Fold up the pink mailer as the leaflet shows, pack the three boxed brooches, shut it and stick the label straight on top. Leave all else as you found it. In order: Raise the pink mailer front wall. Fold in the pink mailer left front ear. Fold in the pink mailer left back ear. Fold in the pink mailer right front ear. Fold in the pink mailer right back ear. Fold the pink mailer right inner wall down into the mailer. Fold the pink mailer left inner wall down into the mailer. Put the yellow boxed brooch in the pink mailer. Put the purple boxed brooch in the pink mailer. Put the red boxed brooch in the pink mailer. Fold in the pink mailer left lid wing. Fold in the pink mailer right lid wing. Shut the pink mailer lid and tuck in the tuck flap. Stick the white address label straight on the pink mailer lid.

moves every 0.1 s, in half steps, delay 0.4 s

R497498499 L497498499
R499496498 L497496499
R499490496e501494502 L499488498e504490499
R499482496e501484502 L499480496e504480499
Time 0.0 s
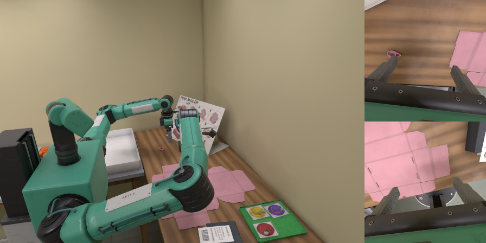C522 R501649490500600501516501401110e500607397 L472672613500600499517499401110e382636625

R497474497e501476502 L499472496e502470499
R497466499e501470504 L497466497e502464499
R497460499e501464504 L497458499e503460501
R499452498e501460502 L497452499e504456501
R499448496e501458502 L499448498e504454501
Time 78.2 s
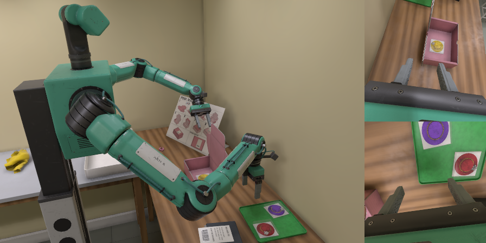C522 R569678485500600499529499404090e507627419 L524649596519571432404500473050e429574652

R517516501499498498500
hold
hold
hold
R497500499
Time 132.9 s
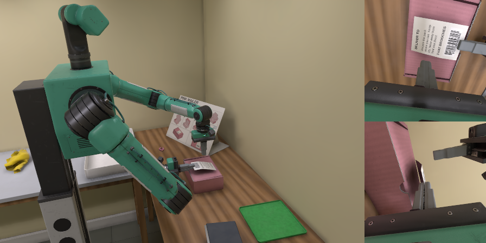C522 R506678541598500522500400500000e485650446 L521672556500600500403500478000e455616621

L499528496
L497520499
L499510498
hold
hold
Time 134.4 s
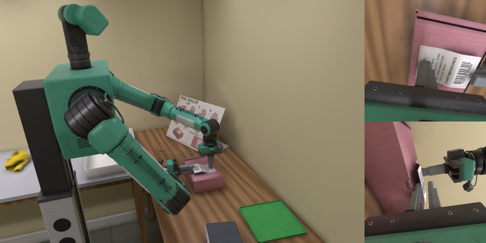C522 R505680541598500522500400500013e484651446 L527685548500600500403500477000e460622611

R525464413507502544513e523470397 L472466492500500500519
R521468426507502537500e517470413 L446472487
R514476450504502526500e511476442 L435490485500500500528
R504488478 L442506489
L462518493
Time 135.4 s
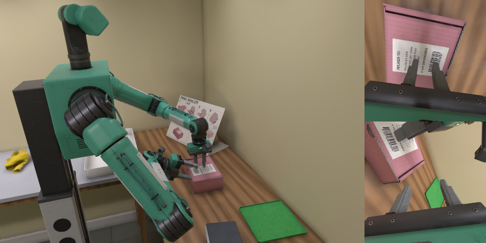C522 R506669513588542522545411493060e486647413 L513682544500600500403500477028e454623616

hold
hold
hold
hold
L498474501
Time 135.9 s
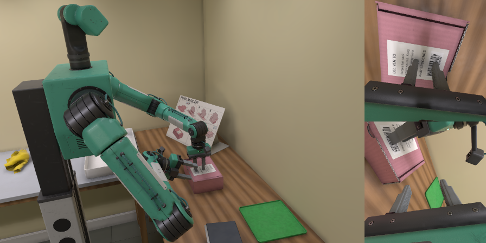C522 R505669514588542522544411493060e486647414 L513685544501600500403501477027e454624615

L495440506498496501512
L480422531495484497500
L460424560492472496523
L445436586490462495500
L439448600488454495515
L438454603488452495500
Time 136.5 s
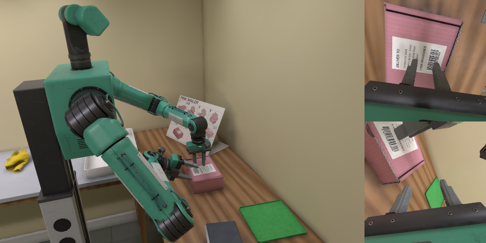C522 R506669513588542522544411493060e486647414 L513677545501600500403501474039e455622617

L438456599490454495511
L446462584490460495500
L457470565492468496500e416454547
L476484537495482497500
L493494511
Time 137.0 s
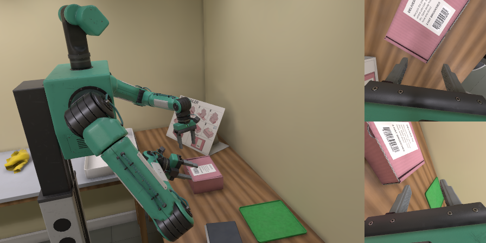C522 R506669514588542522544411493060e486647414 L497662570508599491421501439079e431615639

hold
hold
hold
hold
L499498496
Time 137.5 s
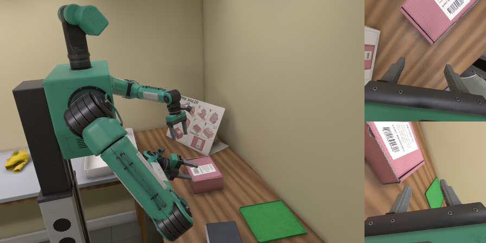C522 R506669514588542522544411493060e486647414 L490657582513598488434500425080e413606649

hold
L499500496
hold
hold
hold
hold
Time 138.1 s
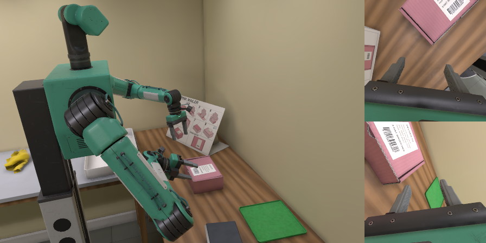C522 R506669514588542522544411493060e486647414 L490657582513598488434500425080e413606649

hold
hold
hold
hold
hold
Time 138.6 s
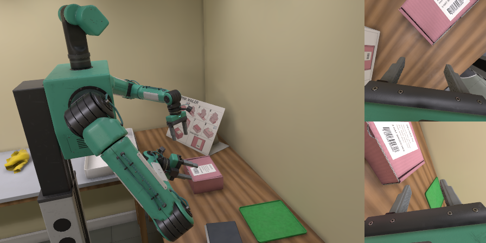C522 R506669514588542522544411493060e486647414 L490657582513598488434500425080e413606649

hold
hold
hold
hold
hold
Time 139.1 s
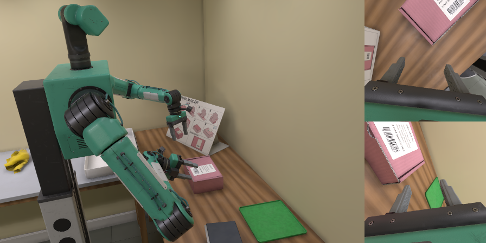C522 R506669514588542522544411493060e486647414 L490657582513598488434500425080e413606649

done
